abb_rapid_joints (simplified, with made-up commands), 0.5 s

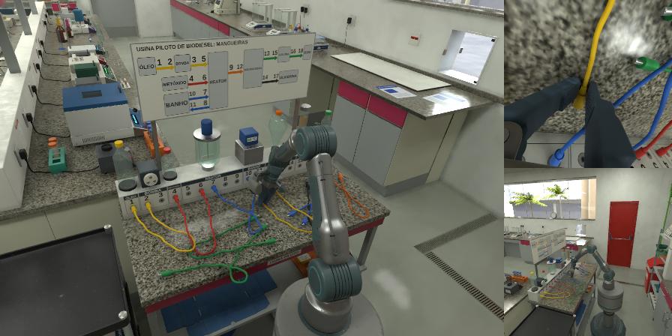R joints 6 33 101 22 46 -37, 597 12 16, 5 27 -96, -29 93 24, 15. Torso joints 97. Base. Camera -457 469 962, 78 -30 -55, -33 -94 4
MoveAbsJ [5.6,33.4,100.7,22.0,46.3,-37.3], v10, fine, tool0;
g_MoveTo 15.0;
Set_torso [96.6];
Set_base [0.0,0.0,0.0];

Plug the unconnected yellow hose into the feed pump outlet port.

MoveAbsJ [4.9,20.6,108.8,20.3,50.4,-32.7], v200, fine, tool0;
g_MoveTo 0.4;
Set_base [0.0,0.1,0.0];
